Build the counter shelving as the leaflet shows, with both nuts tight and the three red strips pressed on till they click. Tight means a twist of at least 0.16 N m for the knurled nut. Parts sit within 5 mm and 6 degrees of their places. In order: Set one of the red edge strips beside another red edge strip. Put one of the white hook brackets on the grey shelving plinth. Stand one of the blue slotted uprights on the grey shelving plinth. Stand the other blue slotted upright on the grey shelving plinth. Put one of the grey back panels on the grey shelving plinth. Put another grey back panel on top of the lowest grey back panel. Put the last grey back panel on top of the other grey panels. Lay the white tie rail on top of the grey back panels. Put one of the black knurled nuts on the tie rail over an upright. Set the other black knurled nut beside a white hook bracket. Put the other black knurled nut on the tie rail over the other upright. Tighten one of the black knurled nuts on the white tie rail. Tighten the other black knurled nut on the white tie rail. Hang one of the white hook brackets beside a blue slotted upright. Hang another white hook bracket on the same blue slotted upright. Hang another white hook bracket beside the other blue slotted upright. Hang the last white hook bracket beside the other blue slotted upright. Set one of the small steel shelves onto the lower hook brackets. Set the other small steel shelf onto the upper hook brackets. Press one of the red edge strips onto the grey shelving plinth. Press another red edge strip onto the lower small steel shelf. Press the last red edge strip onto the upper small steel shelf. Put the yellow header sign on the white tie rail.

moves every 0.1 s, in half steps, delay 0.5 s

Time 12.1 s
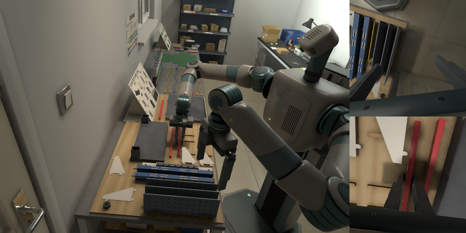C531 R521707522500600500400500504022e542622603 L539631390500600500538500408128e597599340

hold
hold
B501501500
B504509500
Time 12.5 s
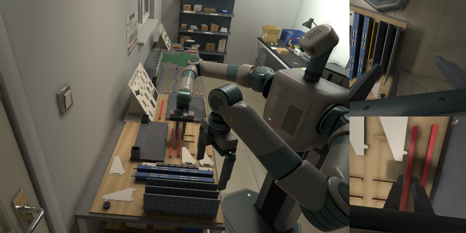C531 R521697522500600499400500504022e543618604 L539631390500600500538500408128e597599340

B510523500
R501498495 B516537501
B519543501
B517540501
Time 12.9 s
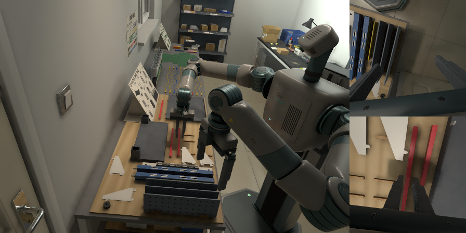C531 R521696522500600499400500504022e543617604 L539631390500600500538500408128e597599340

B512529501
B505513500
hold
hold
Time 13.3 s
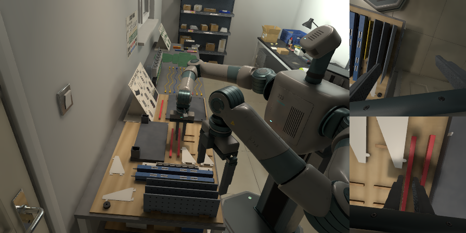C531 R521696514500600499400500504022e542618595 L539630382500600499538499408128e598599331

hold
hold
hold
hold
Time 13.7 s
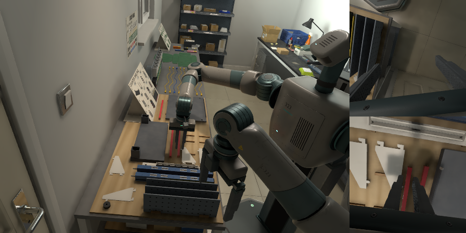C531 R521696498500600500400500504022e542617581 L539631365500600501539501408128e598599317

hold
hold
hold
hold
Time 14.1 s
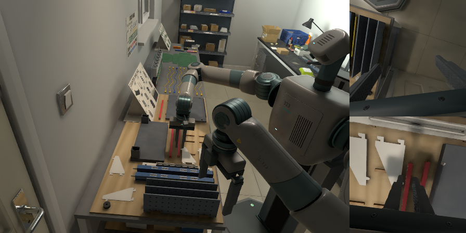C531 R521696501500600499400500504022e542618582 L539631368500600500538500408128e597599318

R498492497500500500540
R475466485500500500540
R445438470500500500540
R415430453500500500536
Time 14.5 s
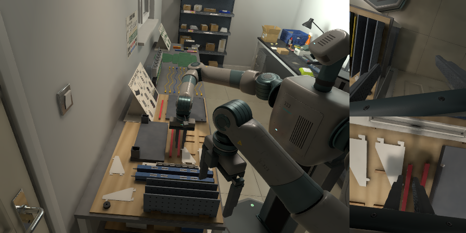C531 R521696500500600499400500504022e542617582 L539631368500600500538500408128e597599318

R394440440
R383462435
R377476432501498502500
R377484432e440500401
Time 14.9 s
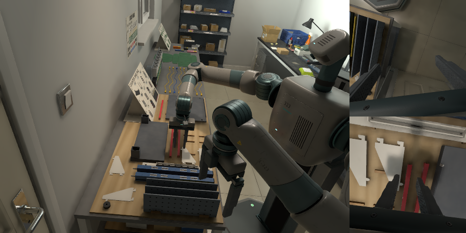C531 R520695500500600499400500504055e542617582 L539631368500600500538500408128e597599318

R375486433e442492397
R375488433e445494390
R373488432e450492386
R374490431e453498376
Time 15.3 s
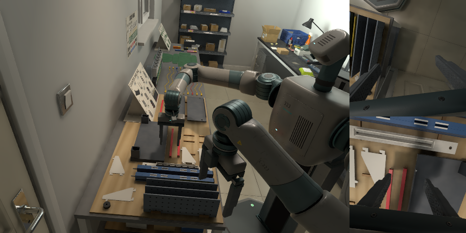C531 R507686493501600499400501504077e533616571 L539631368500600500538500408128e597599318

R373490432
R375496433
R376508435
R389530441
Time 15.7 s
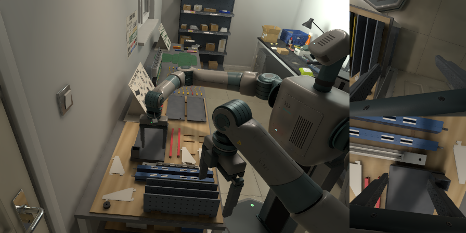C531 R484683480501600500400501503091e524615555 L539631368500600500538500408128e597599318

R401554448500498504500
R432554464
R461536482
R485514495
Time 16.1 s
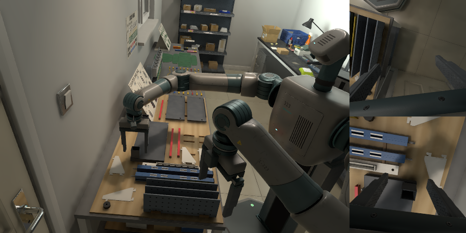C531 R463682469502600499400502503091e517614535 L539631368500600500538500408128e598599318

hold
R501500502501500502500
hold
hold
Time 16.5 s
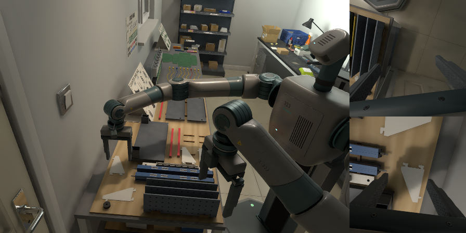C531 R447689460502600499400502502091e514616512 L539631367500600500538500408128e598599318

hold
R504526502
R504554502
R504578502
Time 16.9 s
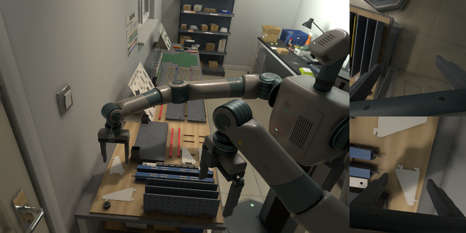C531 R444690459500600499400500502091e515616509 L539631368500600500538500408128e598599318

R503582501
R503568501
R505552501
R505528501
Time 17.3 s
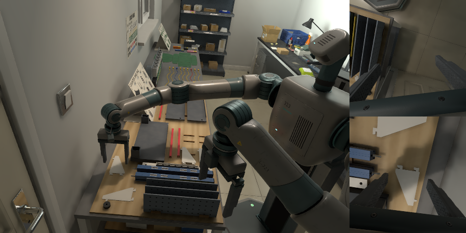C531 R444691459500600500400500502091e515617508 L539631367500600500538500408128e598599318

hold
hold
R503498501501500502460
R503498501500500500460
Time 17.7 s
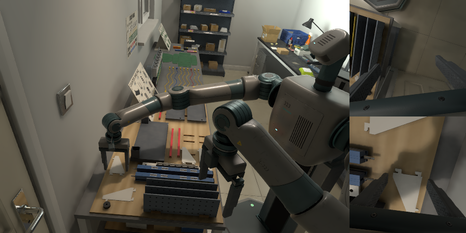C531 R444704460501600500400501502091e516623505 L539631367500600500538500408128e598599318

R503498501500500500460
hold
R505498501500500500460
R505498501500500500490
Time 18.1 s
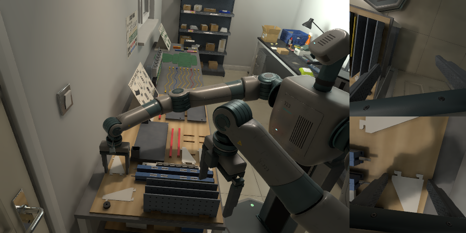C531 R444708460500600500400500502091e516625504 L539631368500600500538500408128e598599318

R505494501500500500490
R504474502500500500490
R503450501
R503428501
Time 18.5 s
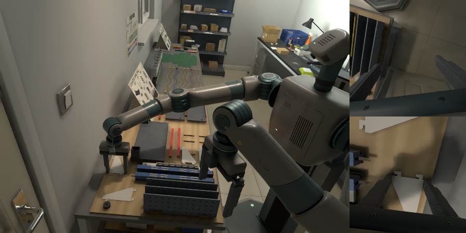C531 R444708459500600500400500502073e516625504 L539631367500600500538500408128e598599318

R504424500
R505442501
hold
hold
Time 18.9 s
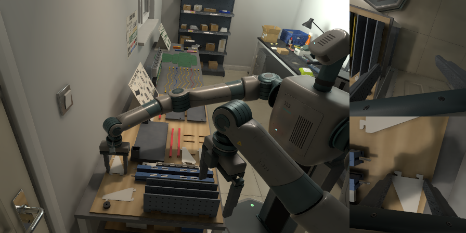C531 R445708460500600500400500502073e516625504 L539631367500600500538500408128e598599318

hold
hold
R503496501
R513478511
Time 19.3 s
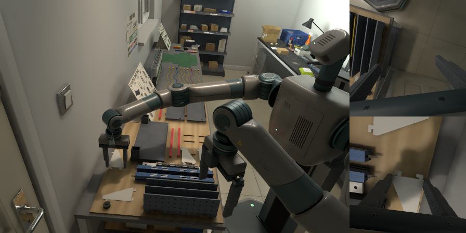C531 R444697459500600500400500502073e515619508 L539631368500600500538500408128e598599318

R536446529
R557416547
R572396561
R580396566500502500500
R585402570
